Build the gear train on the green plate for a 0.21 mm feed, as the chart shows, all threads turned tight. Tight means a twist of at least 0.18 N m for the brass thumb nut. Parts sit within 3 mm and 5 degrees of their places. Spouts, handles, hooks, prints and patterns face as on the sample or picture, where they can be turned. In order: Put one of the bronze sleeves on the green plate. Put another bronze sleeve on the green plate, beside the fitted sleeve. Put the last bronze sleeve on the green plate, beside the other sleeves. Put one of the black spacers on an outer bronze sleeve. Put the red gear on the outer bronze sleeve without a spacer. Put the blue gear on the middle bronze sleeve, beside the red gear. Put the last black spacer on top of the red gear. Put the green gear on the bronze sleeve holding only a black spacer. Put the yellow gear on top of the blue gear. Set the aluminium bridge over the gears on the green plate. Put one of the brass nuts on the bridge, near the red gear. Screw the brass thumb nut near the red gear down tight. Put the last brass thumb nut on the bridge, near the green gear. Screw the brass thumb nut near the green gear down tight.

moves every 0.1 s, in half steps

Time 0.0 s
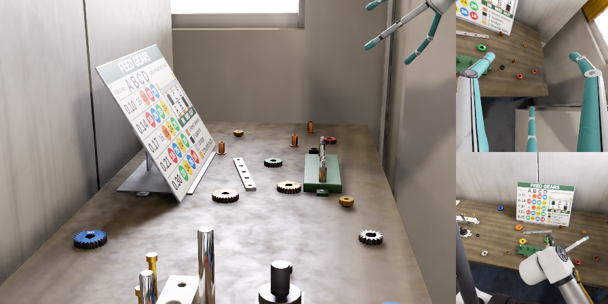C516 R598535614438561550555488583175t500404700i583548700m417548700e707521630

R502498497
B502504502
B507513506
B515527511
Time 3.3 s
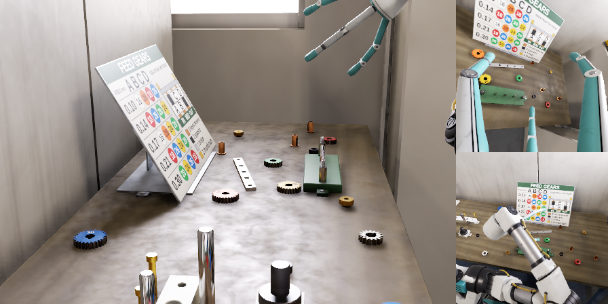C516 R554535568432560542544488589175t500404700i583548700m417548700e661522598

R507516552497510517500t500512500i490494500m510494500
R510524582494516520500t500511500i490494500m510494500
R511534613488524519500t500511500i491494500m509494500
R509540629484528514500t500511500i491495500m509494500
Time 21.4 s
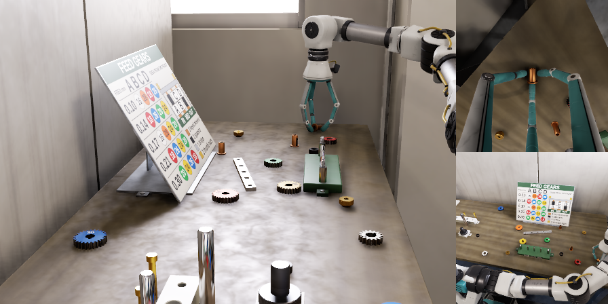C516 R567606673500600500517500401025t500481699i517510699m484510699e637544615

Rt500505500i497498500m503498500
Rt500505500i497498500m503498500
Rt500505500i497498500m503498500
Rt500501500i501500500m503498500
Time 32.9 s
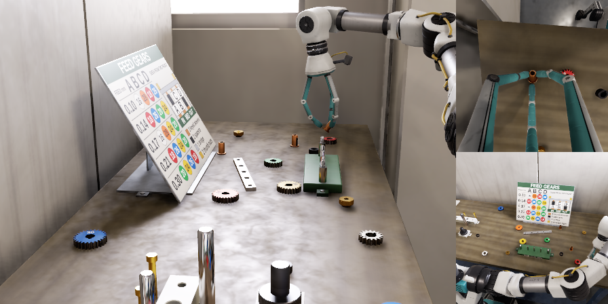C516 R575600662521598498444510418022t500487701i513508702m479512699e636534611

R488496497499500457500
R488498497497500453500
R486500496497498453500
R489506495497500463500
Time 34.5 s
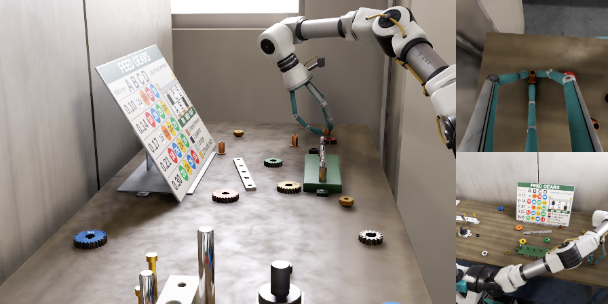C516 R573603661553585496451527417023t500486701i514509702m479512700e606530608

Rt500499499i501501500m498501500
Rt500498500i502500500m497502500
Rt500497500i503501500m497502500
Rt500490500i509504499m493504500
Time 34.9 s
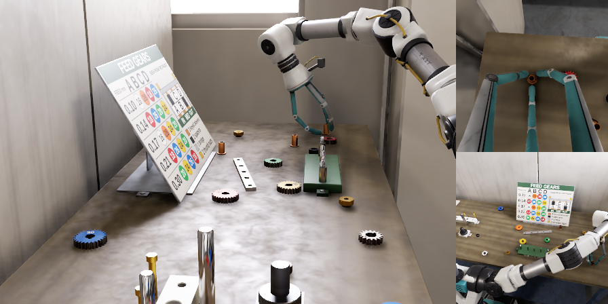C516 R573603661553585496451527417029t500483701i516510702m476514699e607530608

Rt500487499i510505498m491505500
Rt500491499i507503498m490505500
R502498497i502501498m490506500
Rm490506501
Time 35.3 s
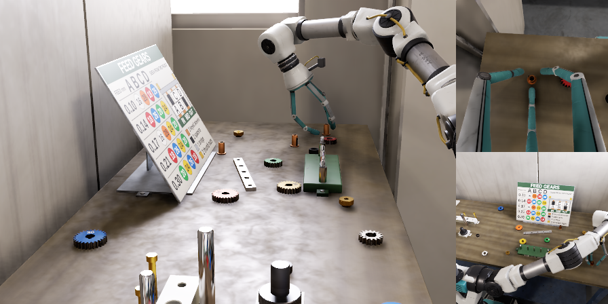C516 R573603661553585496451527417046t500472700i524514700m472516698e607530608

Rm490506502
R502496497m490506502
R502490497m489506502
R504484498499500502500m489507502
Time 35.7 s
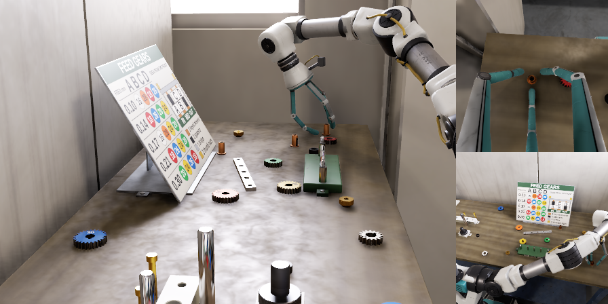C516 R573602661553585496451527417049t500472700i524514699m468518699e606530608

R504480498500500507500m490506502e502492497
R509476496502500520500e534480498
R515472495503500537500e583470496
R523470493503500552500m505497499e620470498
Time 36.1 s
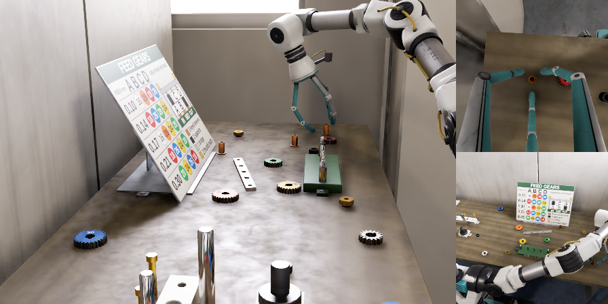C516 R574599661541591497447520417055t500472700i524514699m460523701e613526607

R525470494505500560500m509495499e637474492
R523472493505500560500m510494499e637480485
R519476493505500553500m507496500e618494485
R516482493503500540500m505497500
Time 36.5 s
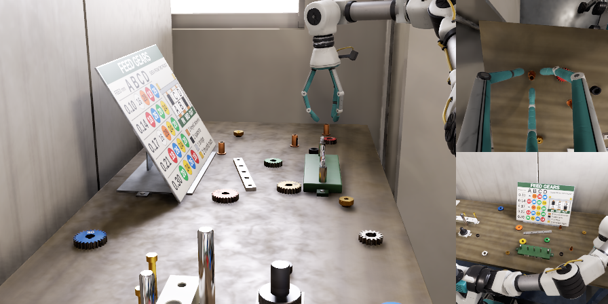C516 R575595661508600500443504418047t500472700i524514699m470517700e638521604

R510488495501500524500m504497500
R505494496500500512500m504497500
Rm504498500
hold
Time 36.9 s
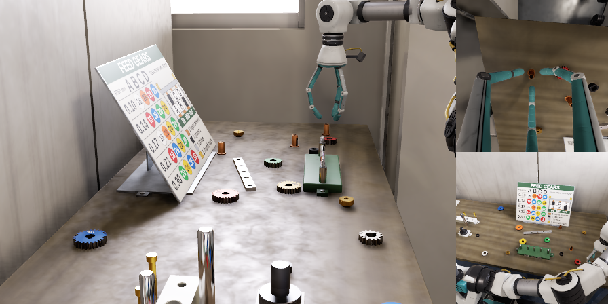C516 R575595661500600500443500418043t500472700i524514699m475514700e646522603

hold
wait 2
R499498497500492500500t500505500i497499501m504498500
R498502499500482500500i496498501m505497500
R494506501502464501500i496498500
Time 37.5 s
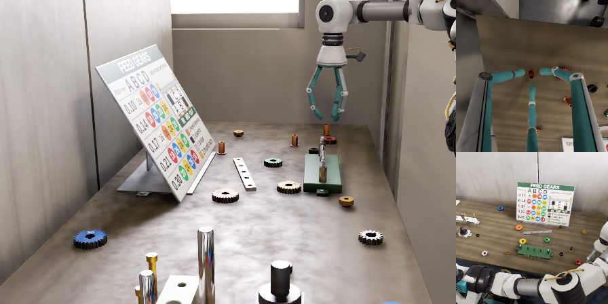C516 R575595661500600500447500416036t500476700i522513700m479512700e646522604

R492512502502448501500t500505498i495497498m505497498
R490518501502434501500t500501500i499499500m500499500
R494524498500428500500m499500500
R497528498500438500500t500498501
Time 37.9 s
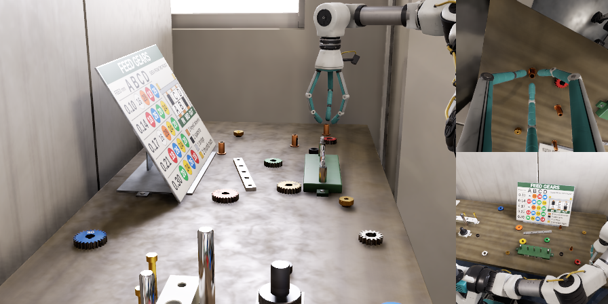C516 R573598662500600500479500402030t500479700i519511700m481510699e646526606

R499530497500454500500
R502530497
R502528497500490500500
R502518497
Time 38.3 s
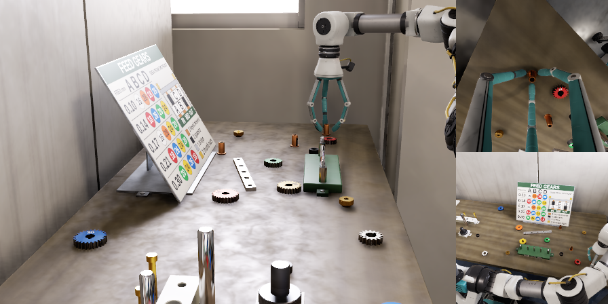C516 R573604662500600500499500400031t500478700i519511700m481511699e647530608

hold
hold
hold
hold
Rt500506500i495497500m504498501
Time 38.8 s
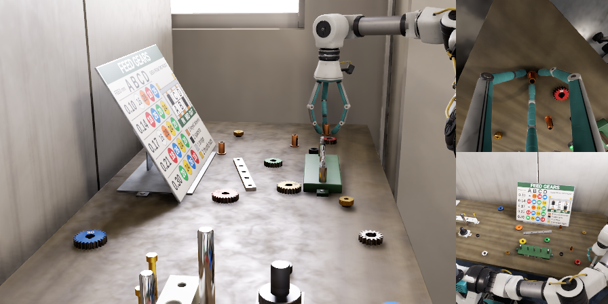C516 R573605662500600500499500400031t500478700i519511700m481511699e647530608

hold
Rt500506500i495497500m504498500
Rt500506500i495497500m506497500
Rt500506500i495497500
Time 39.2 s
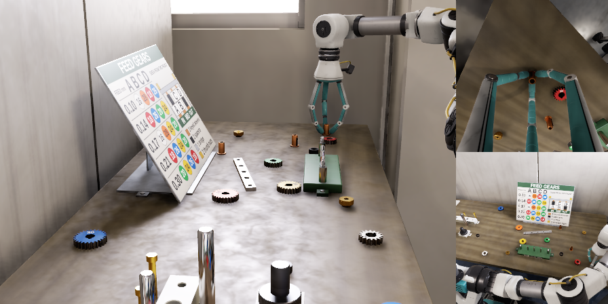C516 R573605662500600500499500400016t500487700i513507700m487507700e647530608

Rt500506500i495497500m505497500
Rt500502499i498499499m502499499
Rt500505498i493496497m507496497
Rt500509496i488492494m513493494
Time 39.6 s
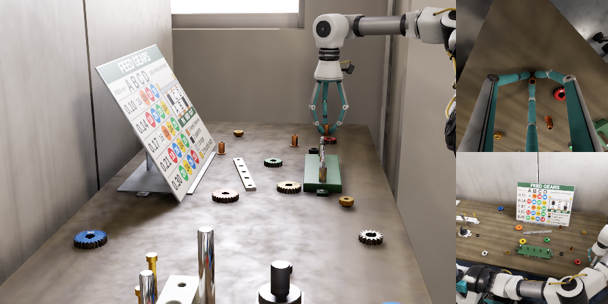C516 R573605662500600500499500400012t500489700i511507700m488507700e647530608

Rt500512496i484491494m516491494
R502490497i485491494m515491494
R501476498i485492494
R502452489506502502500
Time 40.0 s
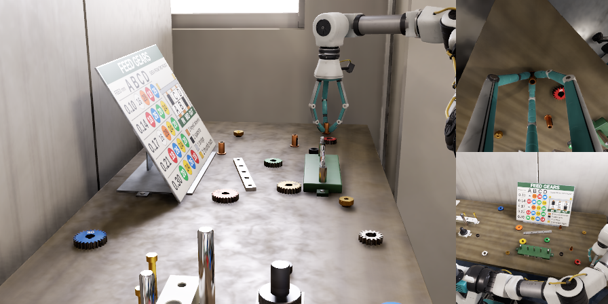C516 R573603662500600500499500400011t500489699i511506700m489507699e647530608

R500428474515504507500
R494410442529512514500
R489408401540522523500t500509497i488493495m512493495
R483418362541530528500t500507497i490494496m510494496e592432414
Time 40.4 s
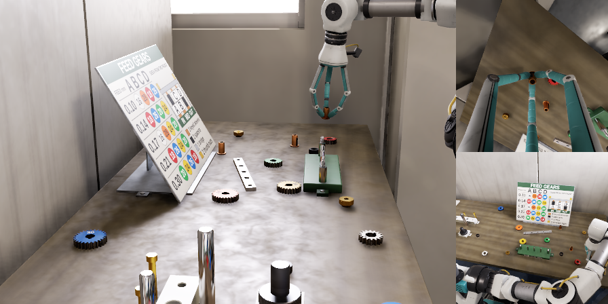C516 R571589652492598518490517402011t500489699i511506700m489507699e655520599

R480434336528536530500e583466436
R476450329512538526500t500508497i488493495m512493495e557504474
R471464328495540523500t500510497i487492495m513492495e527524505
R469474332486540519500t500511497i485492494m515491494e502520515
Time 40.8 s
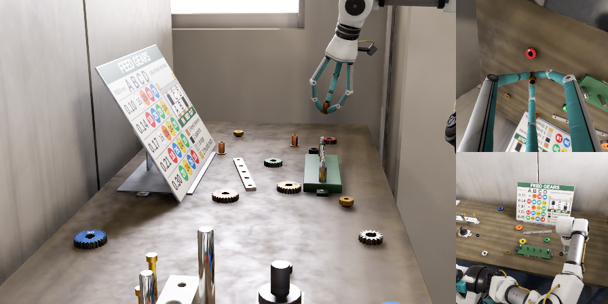C516 R566581624483594529465522409011t500489699i511506700m489507699e667516590

R470482330479540518500e489502507
R471488325478540517500e474500515
R471494325475540513500e462486507
R470500330469540504500
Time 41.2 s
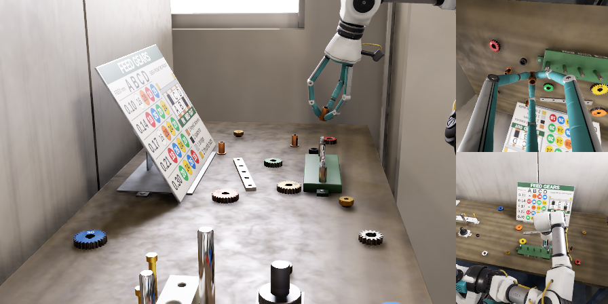C516 R560579595480595523443508418011t500489699i511507700m489507699e664515591

R468510340461540490500
R467518361459536479500e396452500
R471526392463530472500e386476520
R479532428473520476500e406496528
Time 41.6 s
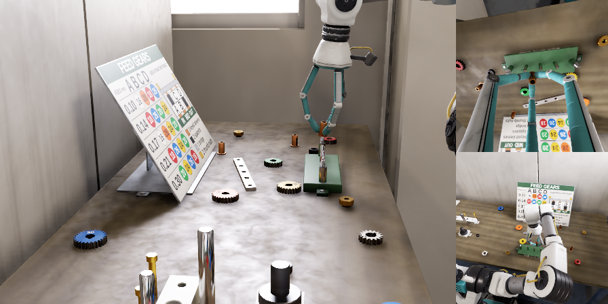C516 R556583571495600505427500431011t500489699i511507700m489507699e649505589

R491534461484510485500e441510526
R499528483493504493500t500509497i488492495m513493495
R503516492t500507498i490494496m511494496
hold
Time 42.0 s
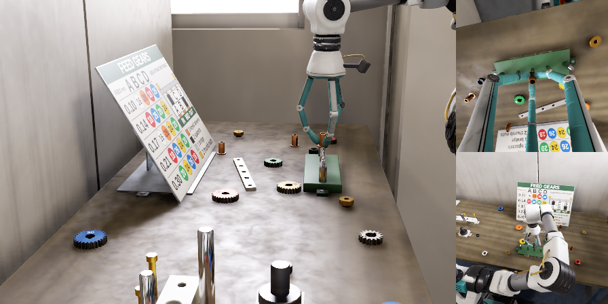C516 R555588567500600500425500433011t500489699i511506700m489507699e641506592

hold
hold
hold
R502502497
R502508497
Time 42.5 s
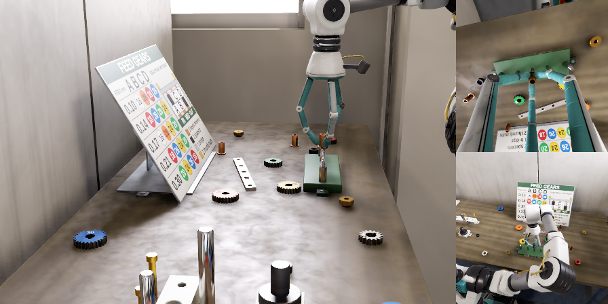C516 R555588567500600500425500433011t500489699i511506700m489507699e641506592

R502514497
R502516497
hold
hold
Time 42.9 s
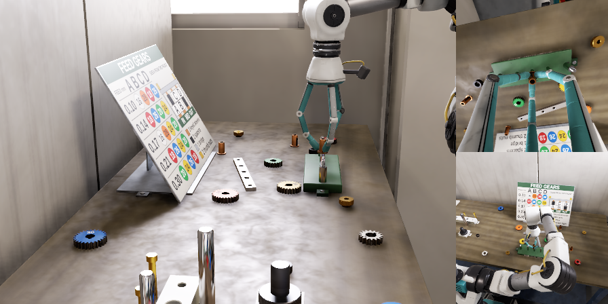C516 R555591567500600500425500433011t500489699i511506700m489507699e641506593

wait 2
R501506498
R501516498
R501532498
R502542497
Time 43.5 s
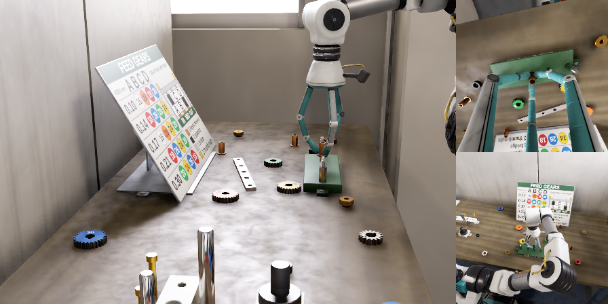C516 R555594567500600500425500433011t500489699i511506700m489507699e640507593

R502540497
R504532498
R501518498
hold
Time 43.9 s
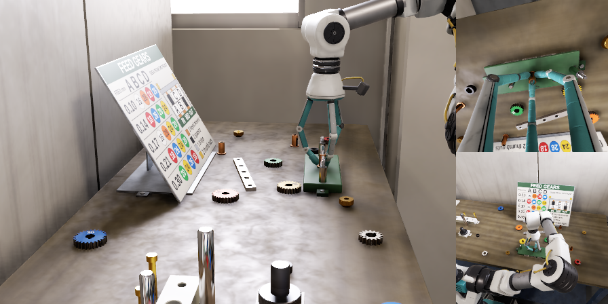C516 R556600567500600500425500433011t500489699i511506700m489507699e639508595

hold
hold
Rt500509496i487493495m513493495
Rt500511496i486492494m514492494
Ri485492494m515491494
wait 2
Rt500505498i492496497m507496497
R501500498t500501500i500500501m500500501
Rt500499500i501500500m499501500
R501496498t500498500i501501500m499501500
R502484497i501501499m498501499
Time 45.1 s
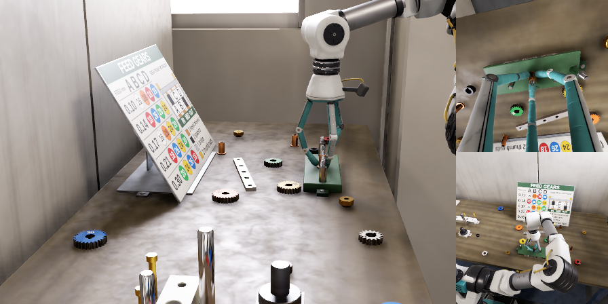C516 R555600567500600500425500433015t500487699i513507700m487508700e638508595

R502468497t500497500i502501500m498501500
R502444497t500494500i505503500m495503500
R501428498t500494500m496502500
R495426504503500507500
